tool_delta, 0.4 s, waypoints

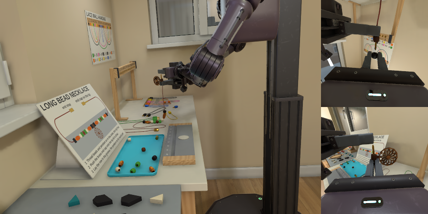R -5 201 1323, -77 -1 -64, -64 1 77, 4. L -4 136 1313, -64 1 77, -77 1 -64, 17. Base. Camera 417, -2 24 97, 100 8 0

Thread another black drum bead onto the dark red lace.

R500500500500500500496 L500500503501499501493 B500500500
